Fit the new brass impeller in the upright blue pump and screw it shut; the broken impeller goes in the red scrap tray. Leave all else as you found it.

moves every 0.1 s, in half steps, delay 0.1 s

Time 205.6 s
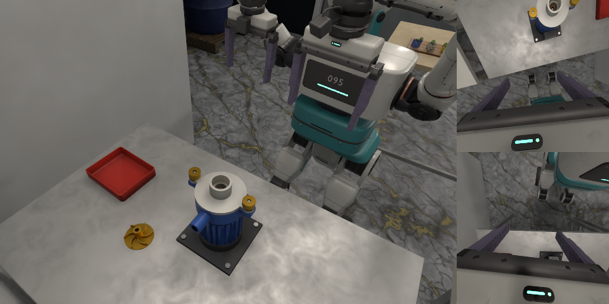C544 R517608446500600500577500436128e502557518 L552592376500600500423500564128e622547391

hold
R500496500 L500496500
R500486500e500486500 L500486500e500486500
R500472500e500470500 L500474500e500470500
R500460500e500460500 L500460500e500460500
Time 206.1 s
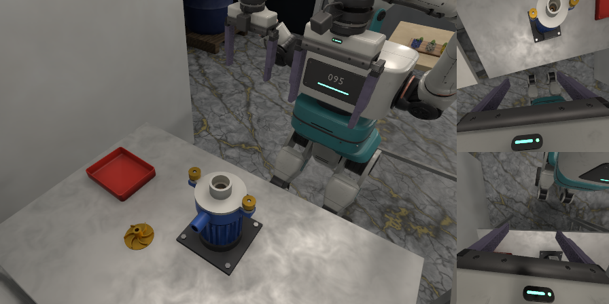C544 R517605446500600500577500436128e502556518 L552590376500600500423500564128e622546391

R500452500e503456499 L500450500e497460501
R500450500e503456499 L500450500e495460502
R500456500e500460500 L500456500e497460501
R500460500e500460500 L500460500e500460500
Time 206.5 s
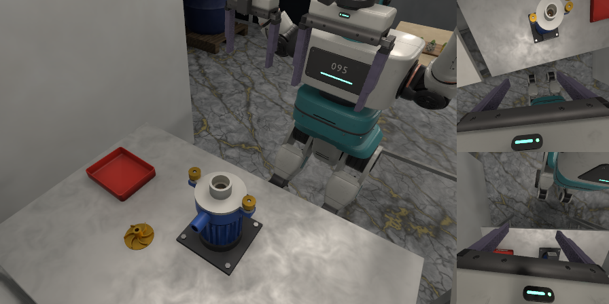C544 R517595446500600500577500436128e503547518 L552579376500600500423500564128e621537391

R500462500e500460500 L500462500e501460498
R500462500e500460500 L500462500e501460498
R500462500e500460500 L500462500e500460500
R500460500e500460500 L500460500e500460500
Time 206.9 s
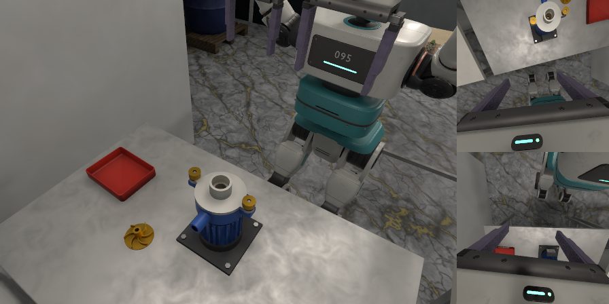C544 R517586446500600500577500436128e503538518 L552571376500600500423500564128e621528391

R500460500e500460500 L500460500e500460500
R500462500e500460500 L500462500e500460500
R500462500e500462500 L500464500e500460500
R500468500e497464501 L500468500e503460499
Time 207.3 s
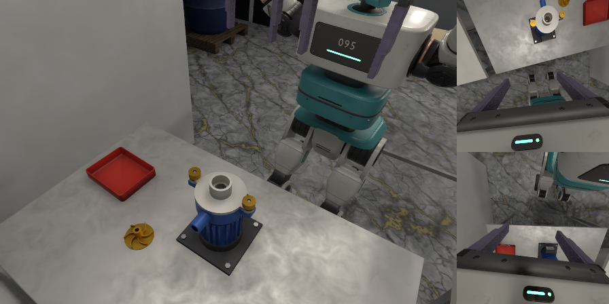C544 R517577446500600500577500436128e503529518 L552562376500600500423500564128e621519391

R500480500e495470502 L500478500e505466498
L500492500
hold
hold
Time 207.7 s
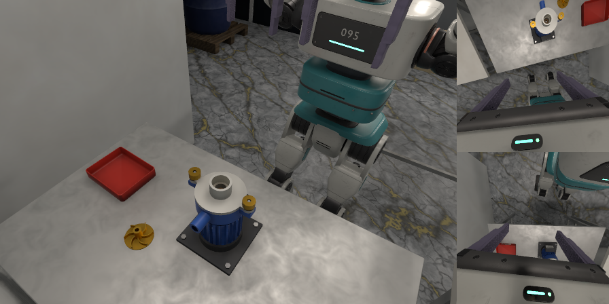C544 R517574446500600500577500436128e502523518 L552558376500600500423500564128e622512391

hold
hold
B502500500
B510500502
B524500505
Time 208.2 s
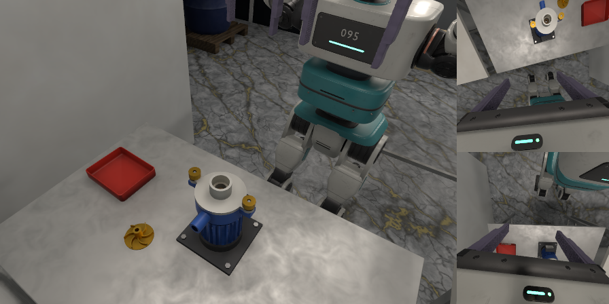C544 R517573446500600500577500436128e502523518 L552558376500600500423500564128e622513391

B539500508
B550501510
B556501511
B557500511
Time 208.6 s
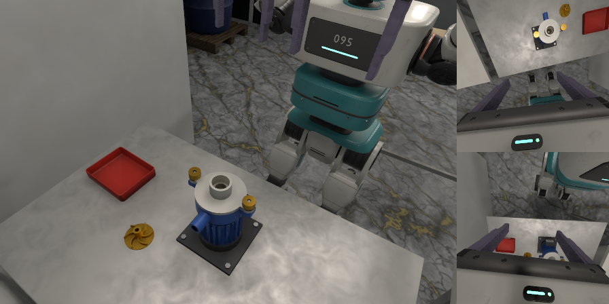C544 R507573432500600500578500438128e491523504 L544558363500600500422500562128e614513379

B554500511
B547501510
B536501508
B522500505
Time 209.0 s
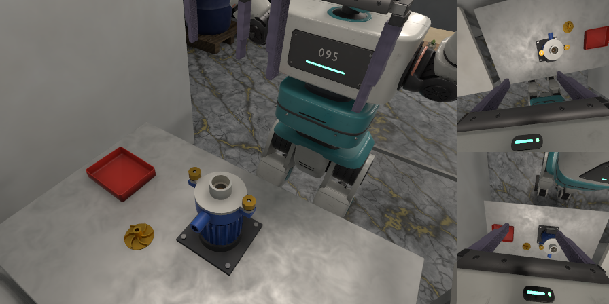C544 R493574410500600500580500440128e475523481 L532558342500600500420500559128e602513361

B508500501
hold
hold
hold
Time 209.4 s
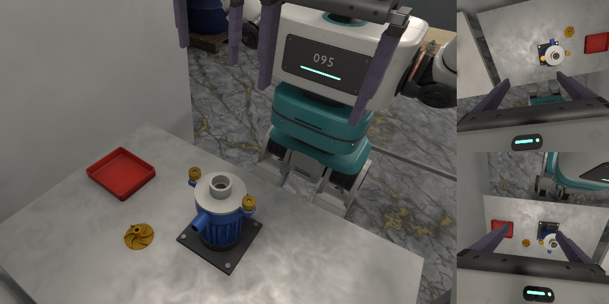C544 R490573405500600500581500441128e471523475 L530558337500600500419500559128e599513356

hold
hold
hold
E500503
E503521
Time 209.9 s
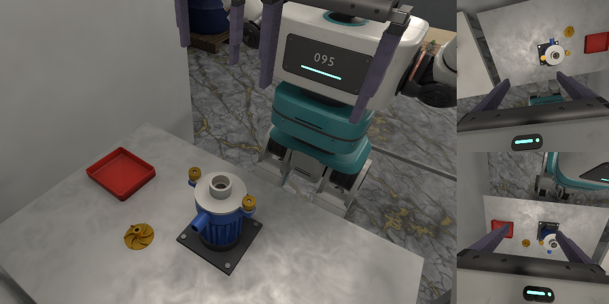C544 R491573405500600500581500441128e471523476 L530558337500600500419500559128e599513356

E507548
E510571
E510574
E507554
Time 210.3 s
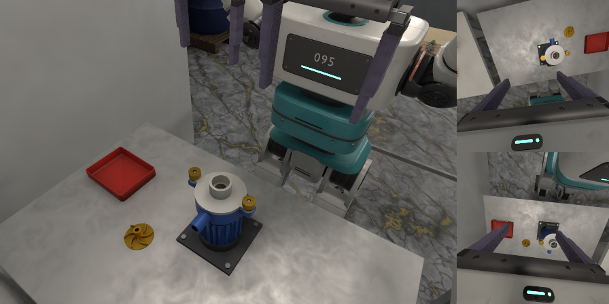C544 R491573405500600500581500441128e471523476 L530558337500600500419500559128e599513356

hold
hold
hold
hold
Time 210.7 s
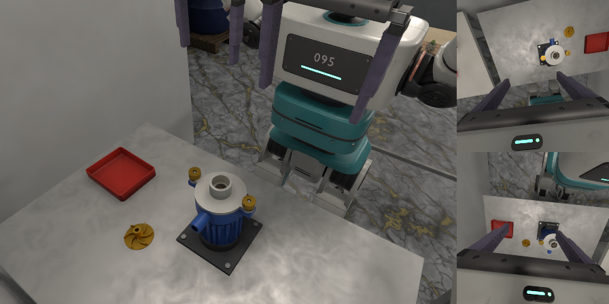C544 R491573405500600500581500441128e471523476 L530558337500600500419500559128e599513356

hold
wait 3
R495500504500504500500
R489498507499510502500
R482496510497516501500
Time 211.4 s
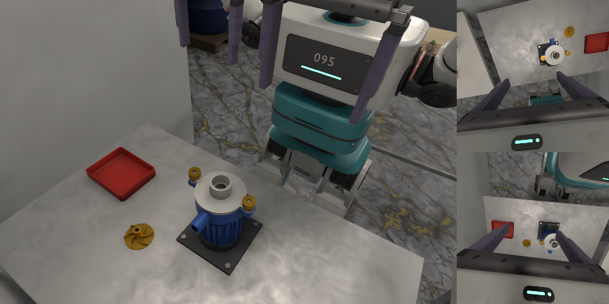C544 R490573405500600500579500439128e471523476 L530558337500600500419500559128e599513356

R475496513496522502500e505504526
R470496519494526501500e508504533
R466496524494530501500e505510538
R462498528493536500500e505514541
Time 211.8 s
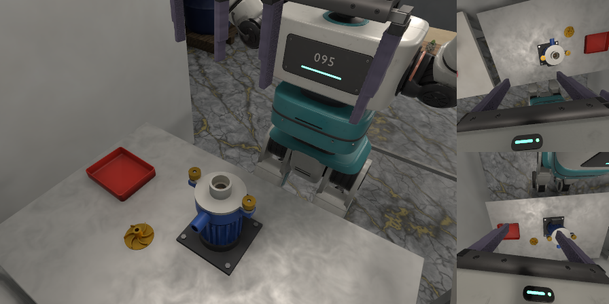C544 R484572409499600496567498426128e472524482 L530558337500600500419500559128e599513356

R458498530494542499500e505518545
R457500535492544497500e504522547
R458504537492546495500e503526552
R459508540493550493500e503532552
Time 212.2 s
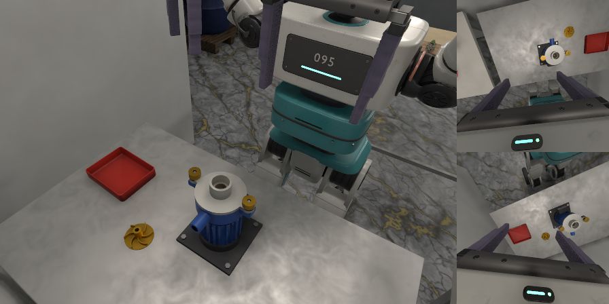C544 R475572416499600491540492409128e473529492 L530558337500600500419500559128e599513356

R458512542491552492500e503538552
R460518541492552490500e502544550
R464522539492552486500e498548546
R469528535492550483500e495554542
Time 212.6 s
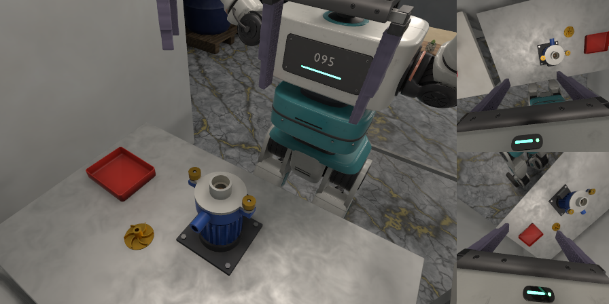C544 R466576425502599484500484401128e473537504 L530558337500600500419500559128e599513356

R475534529493550481500e494558536
R481540523495548481500e489562529
R485544517497546479500e486562519
R491546506498542477500e483564513
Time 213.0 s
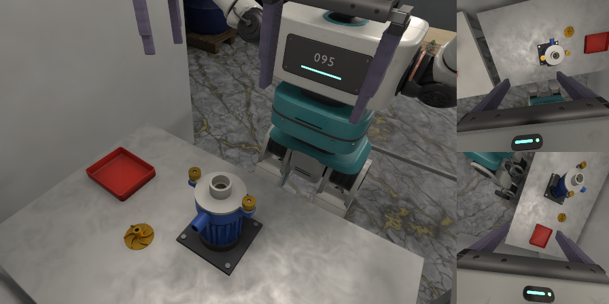C544 R461584431509597476461481410128e471551512 L530558337500600500419500559128e599513356

R497548498500540477500e480558502
R502548489503536476500e475560494
R509546482505532477500e470560484
R513542475507530481500e468552476
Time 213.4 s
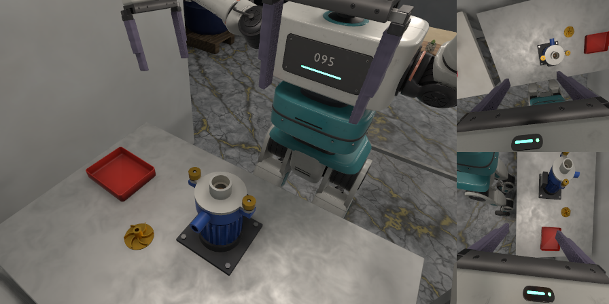C544 R461594430519594471434491426128e467565513 L530558337500600500419500559128e599513356

R517538468509526482500e467544470
R521534466512524484500e468536461
R522532464514522490500e468528457
R522528464514520492500e469520455 Le500500500
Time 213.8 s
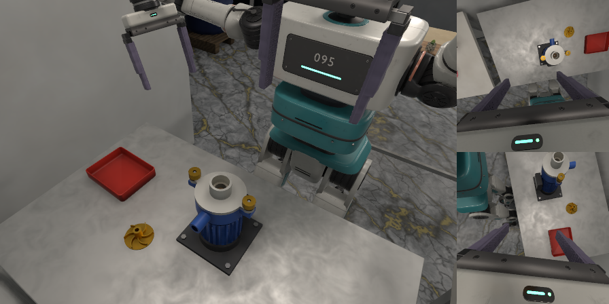C544 R465603423526593475420506441128e459575506 L530558337500600500419500559128e599513356

R521522466515518495500e473512453
R522518464517520499500e471502449 Le500500500
R522518469517518503500e478494451
R518514476516516505500e482490456
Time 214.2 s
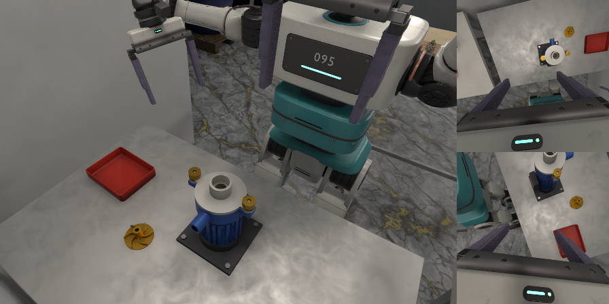C544 R469607415524595482412514454128e453578495 L530558337500600500419500559128e599512356

R513510480515516507500e485486460
R509508482513516510500e488480462
R508506484513514510500e491474466
R506504487511514512500e491478469
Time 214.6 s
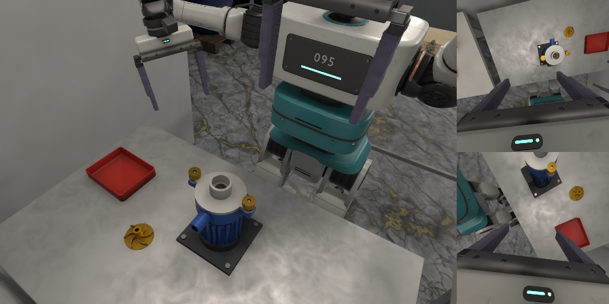C544 R472610411516598491407512467128e449575486 L530558337500600500419500559128e599513356

R504504490509514512500e495476474
R501504494507512511500e498476480
R499500494507512511500
R498500496506510509500e499482483
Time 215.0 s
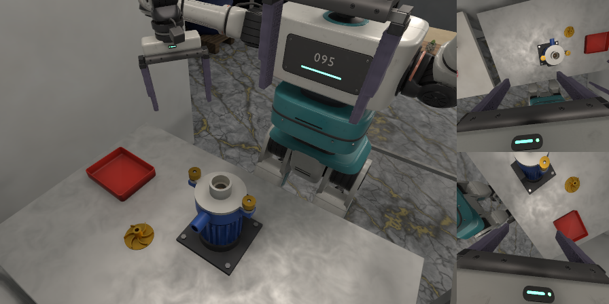C544 R473610409507600496403506477128e448569480 L530558337500600500419500559128e599513356

R497500498505508508500
R497500498503506507500
R498500499502504504500e500490496
R500500500501502503500e502490501
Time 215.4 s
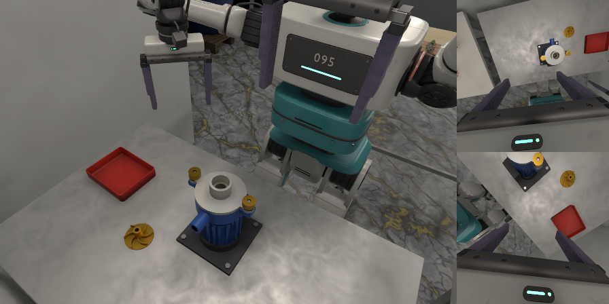C544 R472610408501600500401501483128e448566476 L530558337500600500419500559128e599513356

R500500500
hold
hold
L485528505500506500500e496510483
L469556512500512500460e490516475
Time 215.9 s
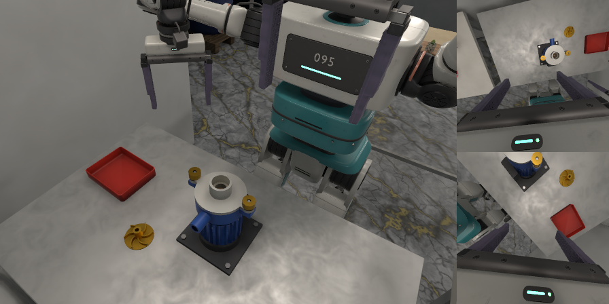C544 R472611408500600500401500484128e448565476 L530558337500600500419500559128e599513356

L463578515500514500460
L462588516500516500460
L463594515500518500500e478530467
L465596514500518500460
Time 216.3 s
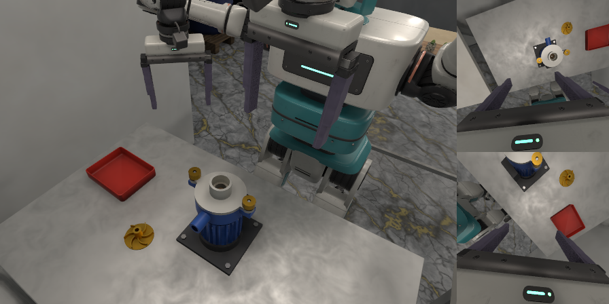C544 R472610408500600500401500484128e448565476 L523574340500600500426500567107e596517351

L470598510501518503460
L476598509501518503500
L484596507500518500500e479526480
L488592504500516500500e481524486
